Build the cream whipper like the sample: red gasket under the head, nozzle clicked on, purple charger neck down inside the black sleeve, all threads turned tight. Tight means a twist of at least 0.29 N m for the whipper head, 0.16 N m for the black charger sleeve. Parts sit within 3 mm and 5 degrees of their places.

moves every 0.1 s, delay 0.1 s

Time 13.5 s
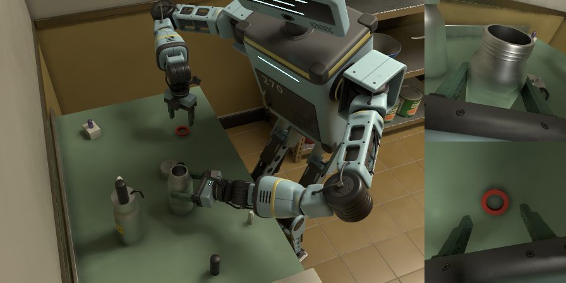C545 R475757541500600500586500450074e459689616 L476746455408522532533500594075e585696404

L501505501500500499500
hold
hold
R500507500
R500515500
R500522500e499505496
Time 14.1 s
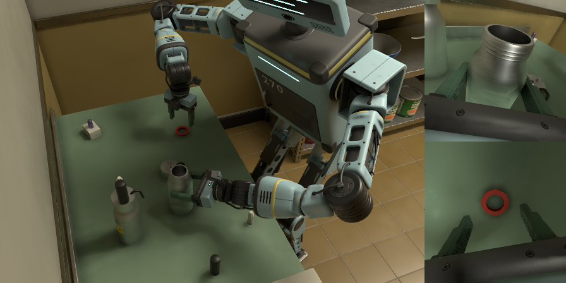C545 R475759541500600500586500450074e459691615 L476746455408521532533500594075e585696404

R500525500
R499521500
R499516500
R499508500
R500502500
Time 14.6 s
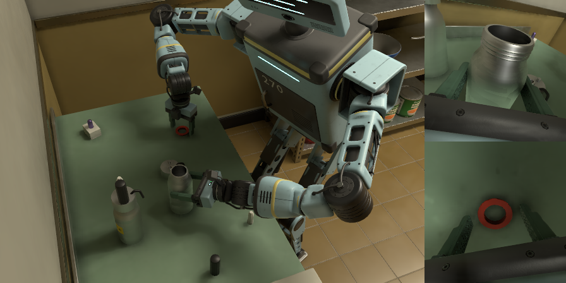C545 R475769541500600500586500450074e458693614 L476746455408521532533500594075e585696404

hold
R500500499500500500474
hold
hold
hold
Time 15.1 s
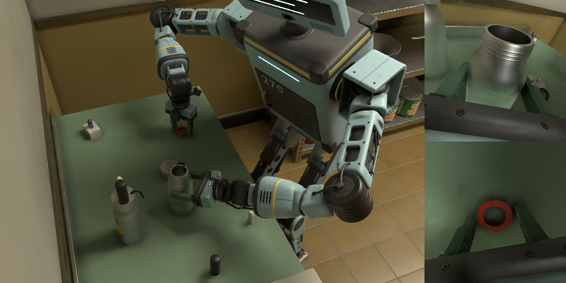C545 R475770541500600500586500450054e458694614 L476746455408521532533500594075e585696404

R500500500500500500494
hold
hold
R499500500
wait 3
R500488499
R500476496500499500500
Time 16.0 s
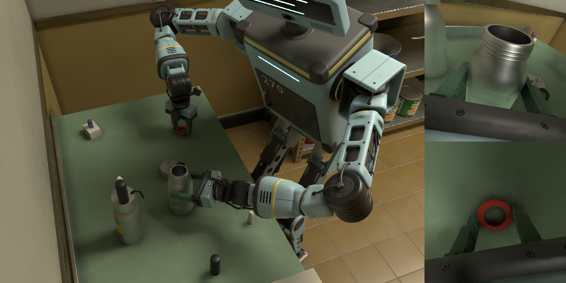C545 R475770541500600500586500450051e458694614 L476746455408521532533500594075e585696404

R500468483500494500500
R501465469500489500500
R502466460500485500500e484492458
R502469455500484500500
R501470454500484500500
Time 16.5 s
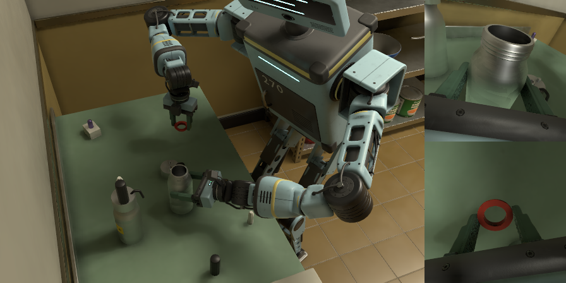C545 R476752527500600500594500466051e454690604 L476746455408521532533500594075e585696404

R502471454500483500500
R502470453500483500500
R502471454500484500500
R501470454500484500500
R501471454500483500500e503482454
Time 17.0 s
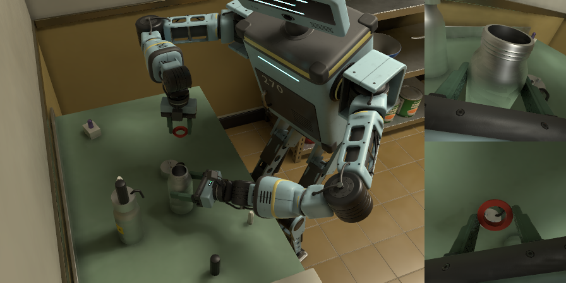C545 R477734500500600500600500499051e449683572 L476746455408521532533500594075e585696404

R501471453500483500500
R502473452500483501500
R502478451499483501500
R502482449499483500500
R501488448500484500500
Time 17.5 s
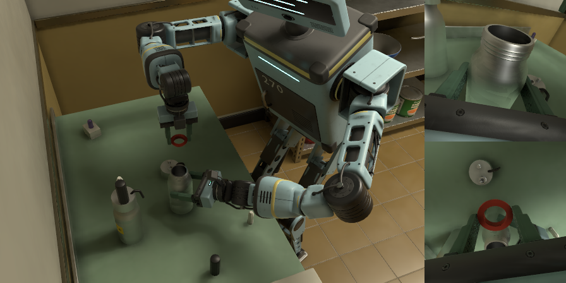C545 R479721476500600500596500528051e453676552 L476746455408521532533500594075e585696404

R502493448500484500500
R501498458499487500500
R500500471499491501500
R499501485
hold
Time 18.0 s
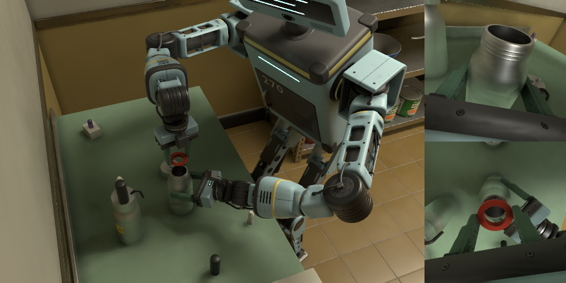C545 R480718455500600500587500550051e464674531 L476746455408521532533500594075e585696404

hold
hold
hold
R500511499e500502500
R500520499
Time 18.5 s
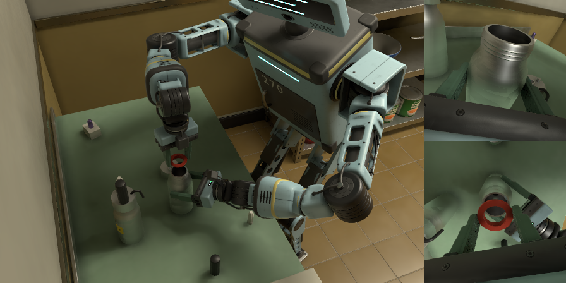C545 R480719454500600500587501550051e464674530 L476746455408521532533500594075e585696404

R500520499
R500515499
R500512499
R500510500
R500506500
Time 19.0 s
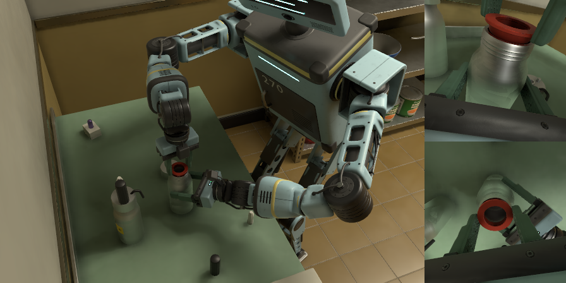C545 R480728454500600500587500550051e464678530 L476746455408521532533500594075e585696404

hold
hold
R499500500
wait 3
R500500500500500500510
R500501500
R500502500
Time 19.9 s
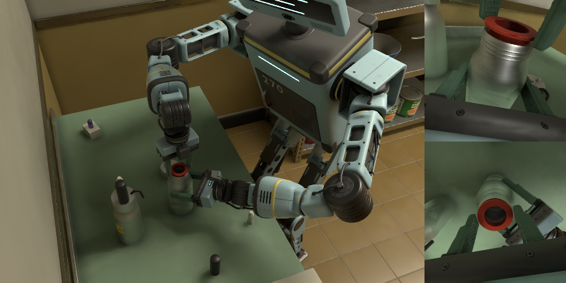C545 R480728454500600500587501550061e464678530 L476746455408521532533500594075e585696404

hold
hold
hold
R499498500
R499494500
R500492500
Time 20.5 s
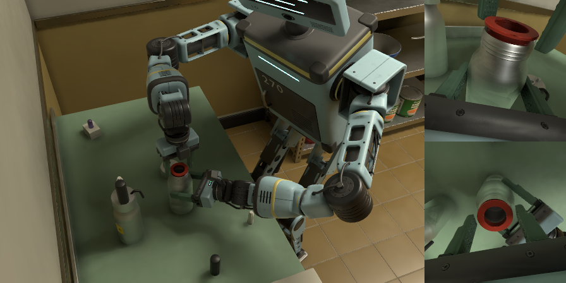C545 R480728454500600500587501550061e464679530 L476746455408521532533500594075e585696404

R500494499
R500497499
hold
hold
R500500500500500499478
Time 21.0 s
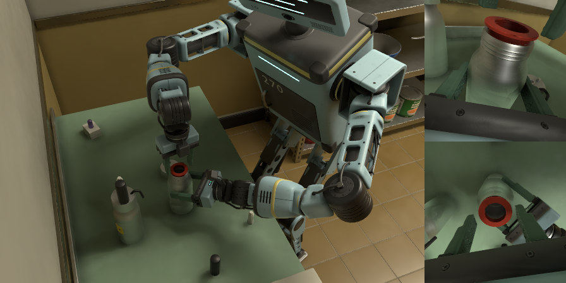C545 R480725454500600500587501550061e464677530 L476746455408521532533500594075e585696404

hold
hold
hold
hold
R499501500
R499503500
